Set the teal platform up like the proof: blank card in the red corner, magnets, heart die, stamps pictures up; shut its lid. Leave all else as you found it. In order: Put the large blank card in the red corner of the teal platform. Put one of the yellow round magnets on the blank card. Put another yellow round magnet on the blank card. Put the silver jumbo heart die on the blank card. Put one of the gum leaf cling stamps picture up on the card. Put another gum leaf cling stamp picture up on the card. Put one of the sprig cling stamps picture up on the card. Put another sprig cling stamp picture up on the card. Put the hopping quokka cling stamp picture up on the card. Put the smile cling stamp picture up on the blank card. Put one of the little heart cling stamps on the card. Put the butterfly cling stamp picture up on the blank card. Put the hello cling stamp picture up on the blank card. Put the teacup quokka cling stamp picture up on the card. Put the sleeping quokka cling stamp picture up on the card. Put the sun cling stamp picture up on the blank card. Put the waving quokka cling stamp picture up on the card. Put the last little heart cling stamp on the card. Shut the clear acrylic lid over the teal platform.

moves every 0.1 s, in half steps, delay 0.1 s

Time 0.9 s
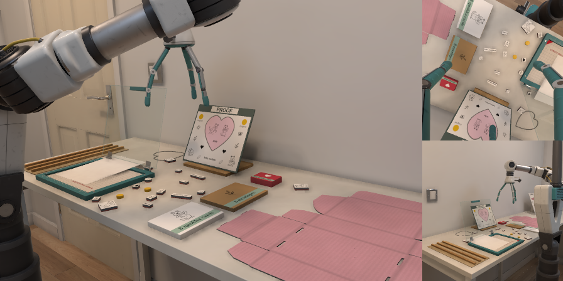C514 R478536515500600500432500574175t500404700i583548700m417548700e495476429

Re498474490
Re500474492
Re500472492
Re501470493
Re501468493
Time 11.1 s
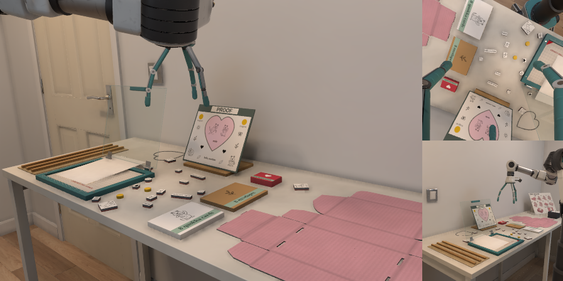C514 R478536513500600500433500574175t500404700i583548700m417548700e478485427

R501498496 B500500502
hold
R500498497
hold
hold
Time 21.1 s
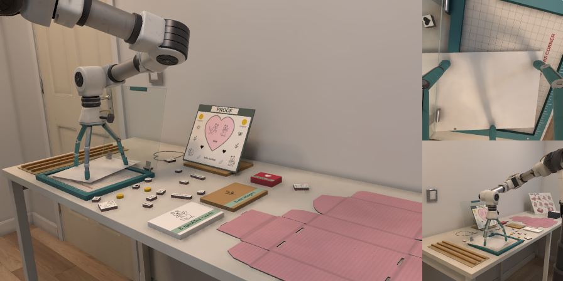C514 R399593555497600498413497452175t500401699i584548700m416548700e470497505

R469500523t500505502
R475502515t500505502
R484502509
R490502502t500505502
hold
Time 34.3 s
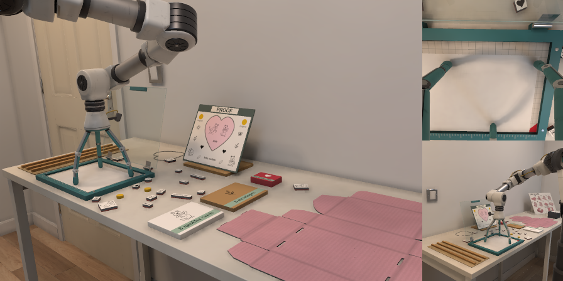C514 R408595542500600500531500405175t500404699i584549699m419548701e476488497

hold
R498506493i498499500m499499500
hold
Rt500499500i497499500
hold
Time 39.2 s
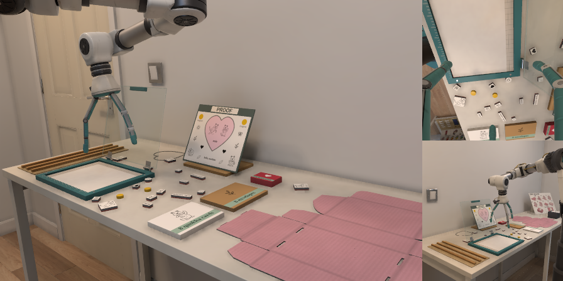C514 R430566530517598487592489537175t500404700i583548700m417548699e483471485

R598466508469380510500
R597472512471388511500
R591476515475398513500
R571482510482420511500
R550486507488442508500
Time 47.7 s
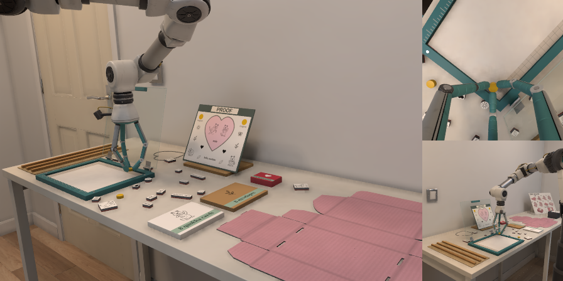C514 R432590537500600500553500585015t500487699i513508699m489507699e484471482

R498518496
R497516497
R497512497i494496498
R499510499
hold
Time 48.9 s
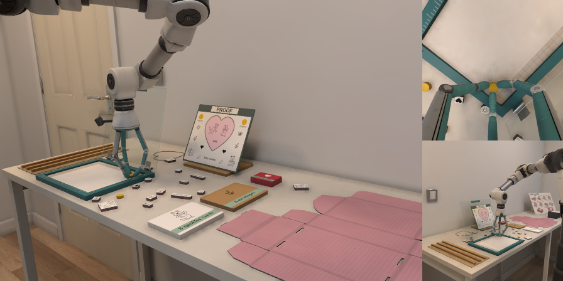C514 R432595536500600500553500585016t500486700i513508699m488507700e484473483

R498480496t500498500i502501500
R498466490t500497500i503501500m498502500
R498454460501492499500t500497500i502501500m497502500
R494448422503484500500
R494460379501476499500
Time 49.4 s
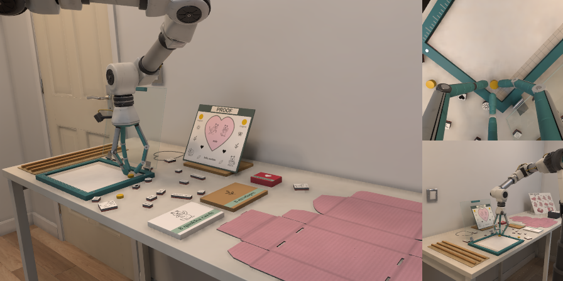C514 R432590535500600500553500585024t500482700i517510699m485509700e485471481

R494476352500472500500e514436410
R493492346500470500500e507442415
R494502360500472500500
R493514397500478500500
R495524434
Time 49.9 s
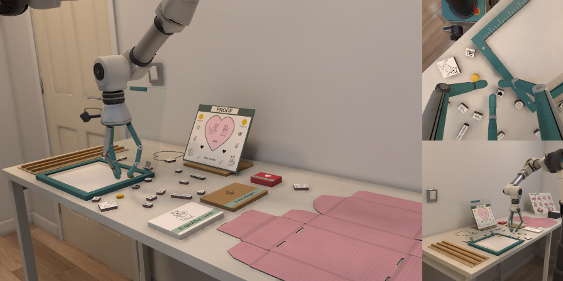C514 R431586509501600501536498593025t500481700i517510699m483510700e487459465

R497520470497494500500
hold
hold
R497500497500500500500
hold
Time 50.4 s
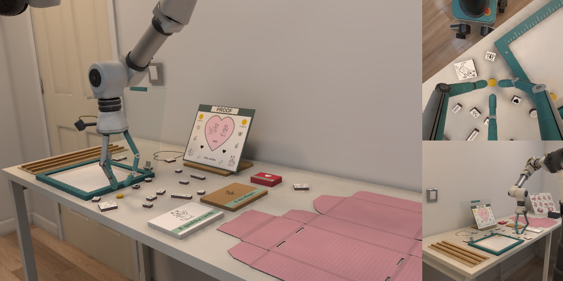C514 R431589500500600501530499595025t500481700i517510699m483510700e487458463

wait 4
R497498500
hold
hold
R497506500t500498500i501501500m498501500
R497514500
R499526501
R500534500i501500500
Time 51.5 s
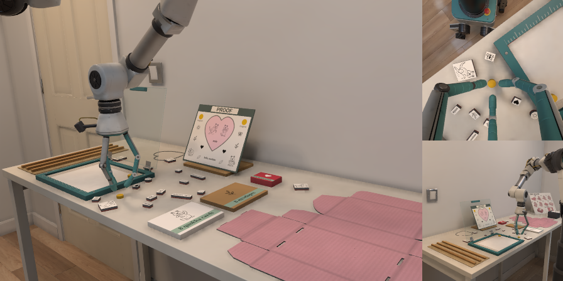C514 R431591500500600501530499595029t500480700i517511699m482511700e487459464

R500534500499498499500
R499528499
hold
R496508499500500500500
hold
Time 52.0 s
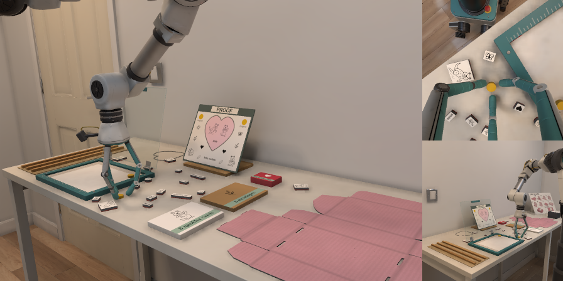C514 R431597501501600500530500596029t500479700i518511699m482511700e487463468

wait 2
Rt500503500i498499500m503498500
R499500499t500505500i496497500m505497500
Rt500505500m505497500
Rt500505500i496498500m505497500
Rt500505500i496498500m505497500
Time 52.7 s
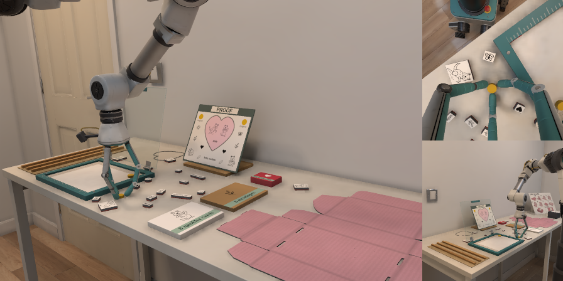C514 R431597501500600500530500596020t500485700i514508699m486508700e487463469

R497498497t500506500i496498500m505497500
R497486497t500502499i497498499m504498499
R494472500t500505498i493495497m508495497
R488446513500504500500t500505497m508495496
R478428534500508500500i493497497
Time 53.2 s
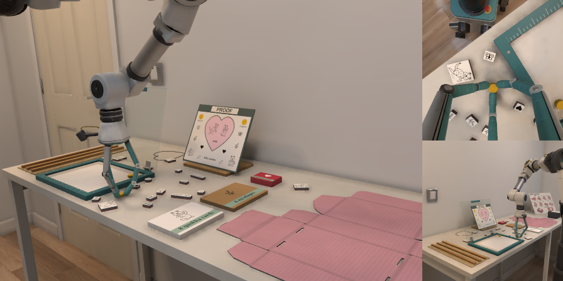C514 R431595501500600500530500595015t500487700i513507700m488507700e487461467

R461432570500516500500
R443448602500522500500
R432472627500526500500t500505499
R425486637500528500500
R427494638500530500500
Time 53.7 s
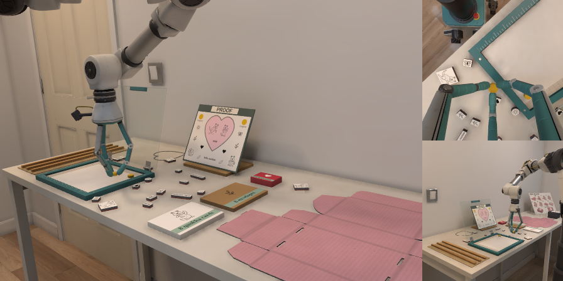C514 R424584515500600500540500592015t500487699i513507699m488507699e486465474

R425496637501530501500e459564617
R425498637503530500500
R424498639503530500500
R425498637501530499500
R426498636500530500500
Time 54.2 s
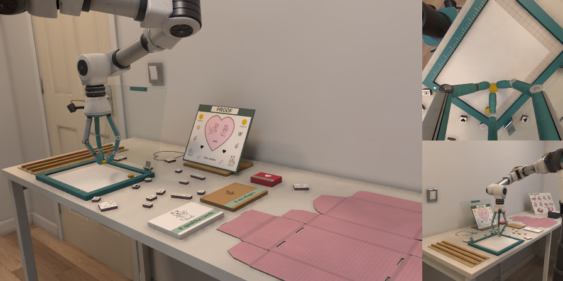C514 R407584547500600500560500580015t500487699i513507699m488507699e475482503

R433506623501528501500
R440512605503524500500
R460524569503516500500
R477528538
R491524513
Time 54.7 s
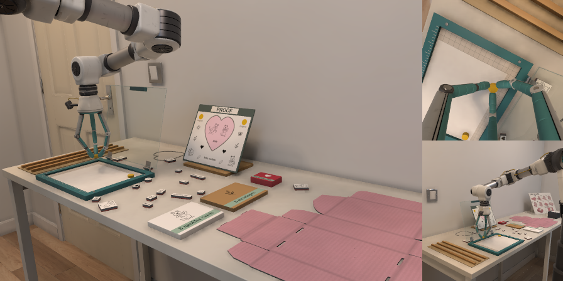C514 R396586569500600499572500569015t500487699i513507699m488507699e464489518

hold
hold
hold
hold
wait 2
R500496497
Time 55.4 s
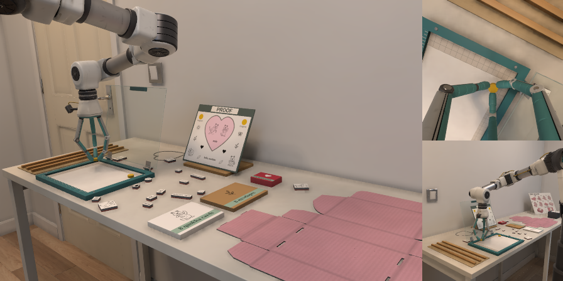C514 R395589571500600500573500568015t500487699i513507699m488507699e463491519

hold
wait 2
R498500493
R498506490
R498512490
R498518493
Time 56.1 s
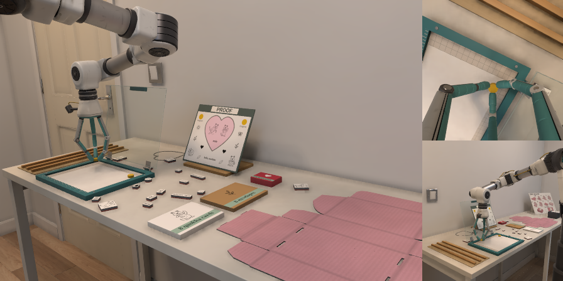C514 R395590570500600500573500568015t500487699i513507699m488507699e463491518

R497518497
R499518499
R499514499
R498510496
hold
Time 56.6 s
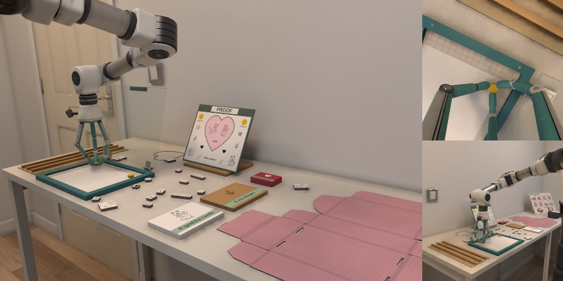C514 R395594570500600500573500568015t500487699i513507699m488507699e462492518

R497500497
hold
hold
hold
hold
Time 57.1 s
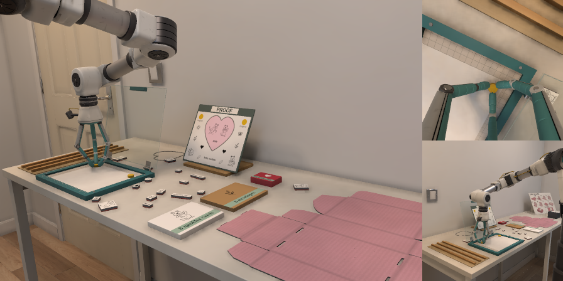C514 R395594570500600500573500568015t500487699i512507699m487507699e462492518

Rt500503499i497498499m504498499
R499496499t500499500i499500500m500500501
Ri501501500m499500500
R499494499t500498500i501501500m499501500
R498484496t500498500i502501500m498501499
R498474496t500497500i503501500
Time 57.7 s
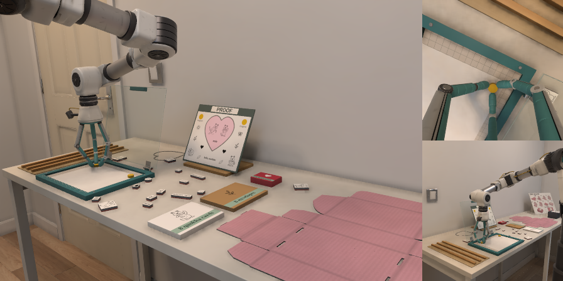C514 R395594570500600500573500568019t500485699i514508699m485508700e462492518

R497470497t500497500i502501500
R499474499t500497500m499501500
R499482499
Ri501500500
hold
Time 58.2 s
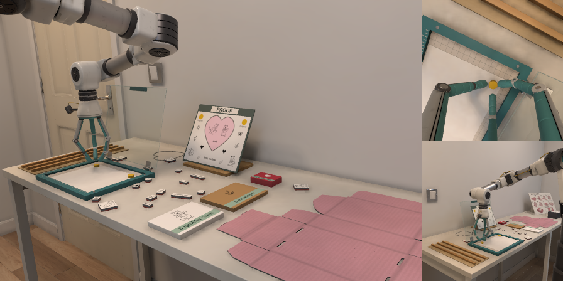C514 R395590570500600500573500568025t500481699i516509699m484510700e463491518

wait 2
Rt500496501i503502501m497502501
Rt500478505i519512505m481511505
Rt500455505i543525506m457525505
Rt500439500i556532500m445531500
Rt500452495i545526494m455526494
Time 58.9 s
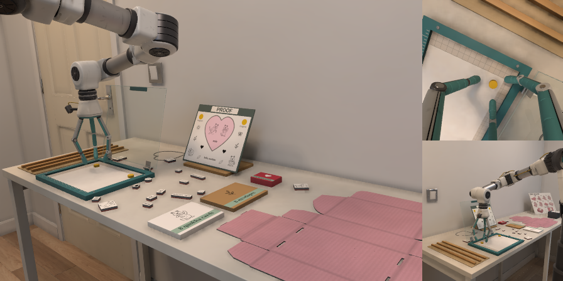C514 R395589570500600500573500568100t500444705i549528706m451528706e463491518

Rt500471495i524514494
Rt500489497
hold
hold
R496484502499502499500t500506500i495497500m505497500
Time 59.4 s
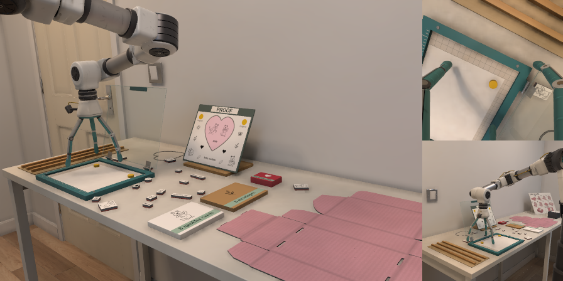C514 R395589570500600500573500568175t500404699i583548700m417548699e463491518

R490472508500504497500t500511500i491495500m510494500
R469462531503516494500t500512500i490495500m511494500
R446462557505526491500t500512500i491495500m510494500e449498556
R423470589508538488500t500512500i491495500m510494500
R412480612508544485500t500512500i491494500m510494500
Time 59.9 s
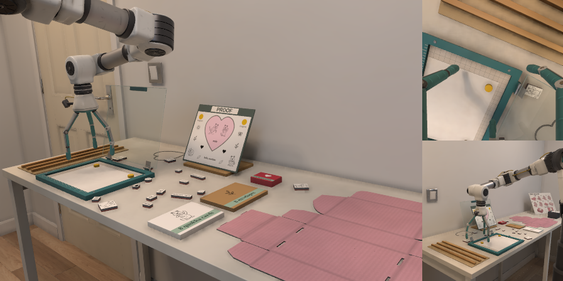C514 R389584578504600502581496559143t500423700i568540700m433538699e456490526

R411490629505546486500t500512500i491494500m511494500
R417496638502546486500t500512500i491495500m511494500
R427502644501544487500t500512500i491495500m511494500
R442506645501542487500t500512500i491495500m511494500
R486506641501536490500t500512500i491494500m511494500
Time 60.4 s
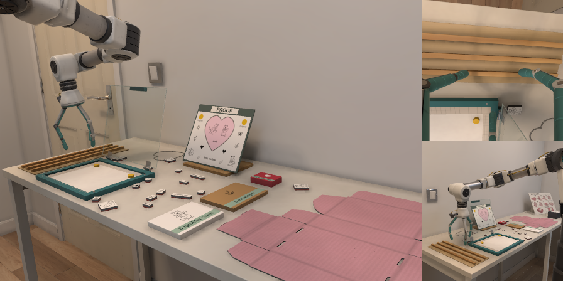C514 R374583606514599499595487530104t500443700i553531700m451529699e426493545

R535504628502528491500t500512500i490494500m510494500
R589502607503518494500t500512496i490494500m510494495
R628502582t500512484i490495499m510494485
R650500554501504501500t500512474i490494490m510494476
R659500530502502504500t500511475i489494480m510494475
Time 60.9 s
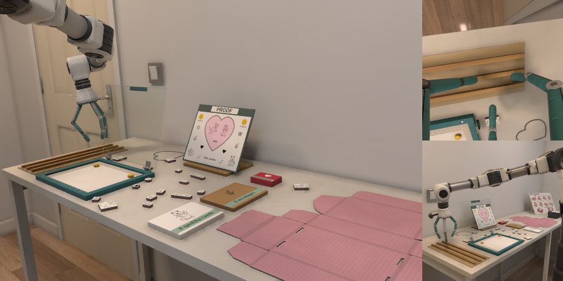C514 R387585627518598496597483517067t500463688i539522699m468519688e411491551

R657498493503500508500t500511485i490494471m509495484
R652498462503500511500t500510494i491495478m508495493
R645496431505500512500i492495489m506497499
R638496412504500514500t500505500i492495498m505497500
R632496401502502515500t500503500i496498500
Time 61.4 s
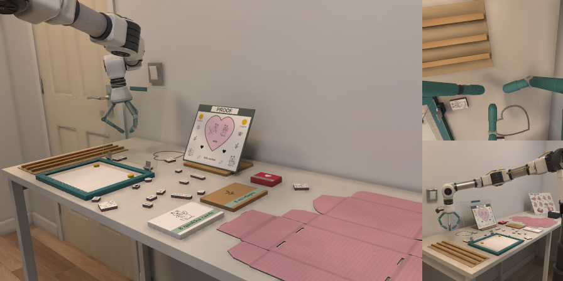C514 R421585621510599498598490516030t500479667i520511667m482510668e440490539

R626498401502502515500i496498500
R614508412501502514500t500503499i497499499m503498499
R598520424501500511500t500501500i498499500m501500500
R565532448500500508500
R534534471
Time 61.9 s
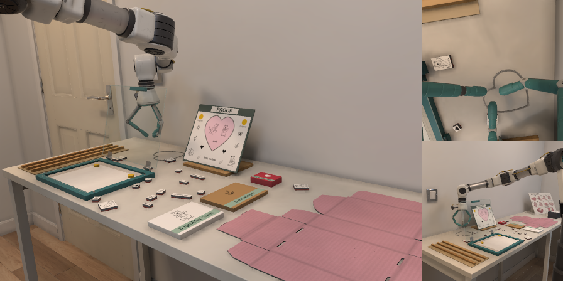C514 R443588604501600500599499515023t500482667i516509667m485509667e462489520

R509526487m499500500
hold
hold
R498498496
hold
hold
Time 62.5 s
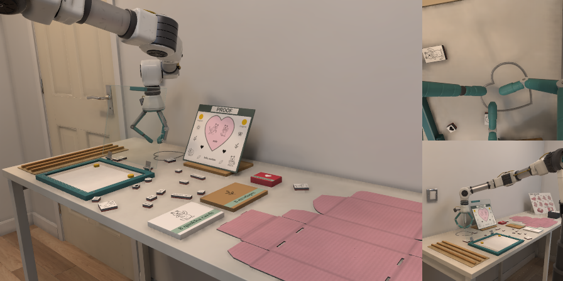C514 R444592603500600500599500515024t500482667i516509667m484509668e462491519

R499506499
R499518499
R497538500
R497550500
R497554500
R499550499501498499500
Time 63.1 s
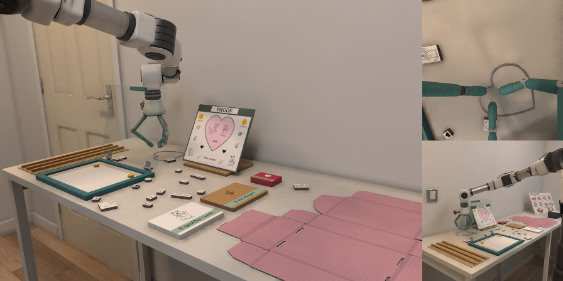C514 R444598603500600499599500515024t500482667i516509667m484509668e459494521

R499538499
R500526497
R497514497
hold
hold
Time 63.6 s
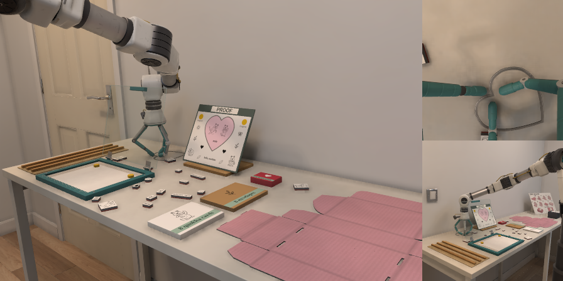C514 R444605603500600500599500516024t500483667i516509667m484509668e457497522

Rt500499501
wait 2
Rt500504501i496497500m504498500
hold
R500500497500500500500t500504501i496498500m504498500
R500500497t500505500i496498500m504497500
Ri496498500m504497500
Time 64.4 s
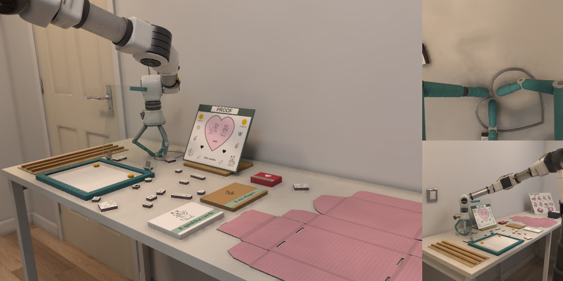C514 R444605603500600500599500516015t500487667i512507667m488507667e457497522

Rt500504500i496498500m504497500
Rt500504501i496498500m504498500
Rt500504501i496498500m504498500
Rt500499501i500499500m501500500
Rt500501498i497498497m504498497
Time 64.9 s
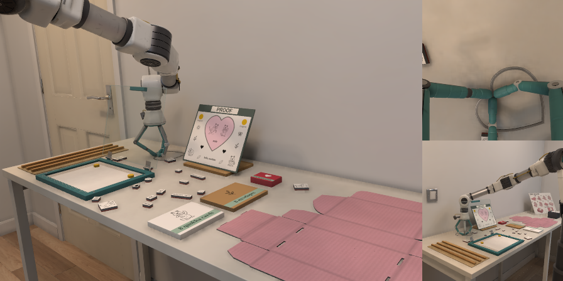C514 R444605603500600500599500516004t500493668i507505668m493504668e457497522

Rt500504497i494496495m506496495
Rt500506496i492496495m508495495
R500494497t500506497
R500488497
R500478497m507495496
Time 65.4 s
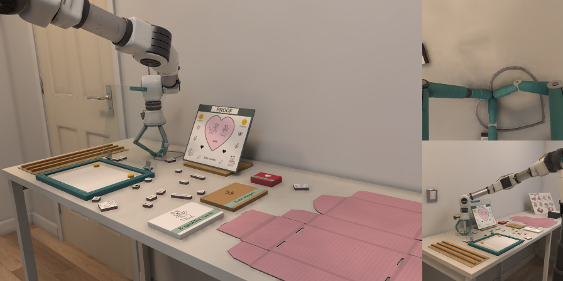C514 R444605603500600500599500516004t500492666i507504667m493504667e457497522

R497466497
R497462497
R497462497
R497470497
R499478499
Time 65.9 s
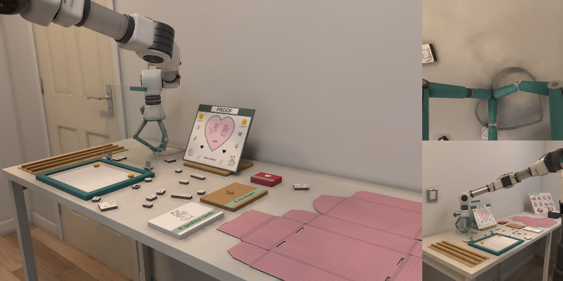C514 R445599603500600500599500516003t500492666i507504667m493504668e460494520

R497488497
hold
hold
R497486497
R497472497
R499446499500502500500
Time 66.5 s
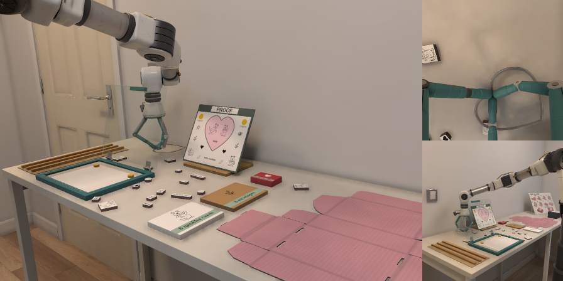C514 R444597603500600500599500516003t500492666i507504667m493504668e460493520

R500424497497506500500
R500396497496512502500
R500374497492518503500
R499360499489524503500
R500354497486528504500i493495496m507494495
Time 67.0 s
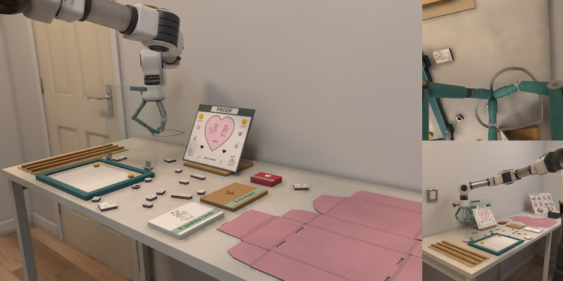C514 R445580603499600498600501509003t500492666i507504667m493504668e463487519

R500352497485530502500
R500350497485532502500
R498350496483532501500
R495352493484534499500
R483358480488542495500
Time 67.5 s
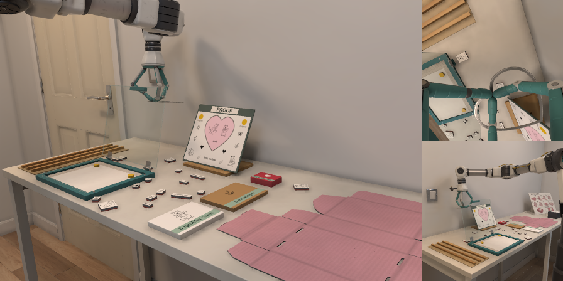C514 R445547602495599487599503485003t500492667i507504667m493504668e463475523

R468368461495554488500
R444398431507566480500
R423430406518578474500
R408464390525586472500
R400488383528590474500
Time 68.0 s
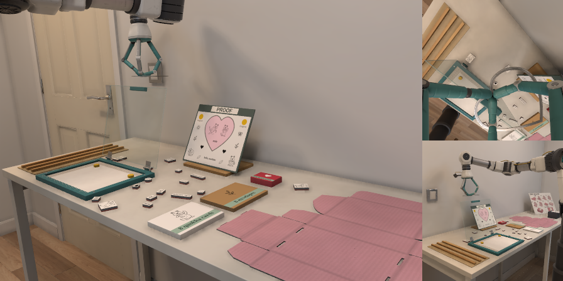C514 R434527590504600494581493442003t500492667i507504667m493504668e470469515

R399512385530594481500
R399532388529596486500
R407554394527600494500
R416572402523602502500
R433594416520598507500
